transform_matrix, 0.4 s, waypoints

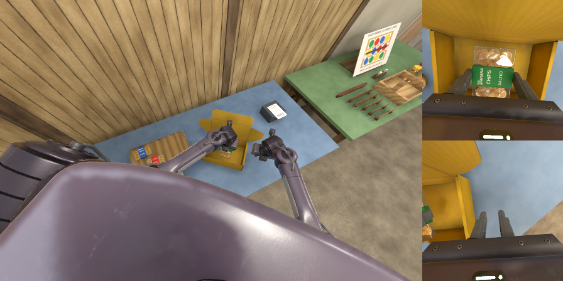R 510 -92 124, 21 3 -98, 11 -99 0, 22. L 499 92 102, 20 2 -98, 11 -99 0, 77. Base. Camera 115 25 877, 44 18 -88, 38 -93 0
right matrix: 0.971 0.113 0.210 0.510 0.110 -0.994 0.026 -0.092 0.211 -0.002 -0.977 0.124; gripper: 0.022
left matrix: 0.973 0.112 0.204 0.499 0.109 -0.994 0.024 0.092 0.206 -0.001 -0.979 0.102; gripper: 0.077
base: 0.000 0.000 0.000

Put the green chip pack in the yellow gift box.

right matrix: 0.971 0.113 0.209 0.511 0.110 -0.994 0.026 -0.092 0.211 -0.002 -0.978 0.124
left matrix: 0.972 0.111 0.207 0.506 0.109 -0.994 0.023 0.093 0.208 0.000 -0.978 0.031; gripper: 0.072
